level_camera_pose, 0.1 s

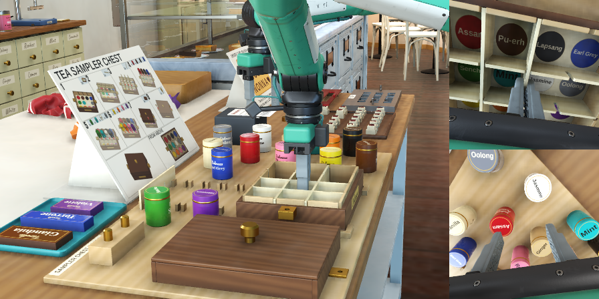R 79 314 1563, 0 100 -1, 83 0 56, 61. L 133 396 1210, 1 100 0, 31 0 95, 3. Base. Camera 451, -1 26 97, 100 3 0
R520578641500600499583500556061 L533599552501600500531500595003 B500500500

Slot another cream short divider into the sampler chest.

L533599552500600500531500595016
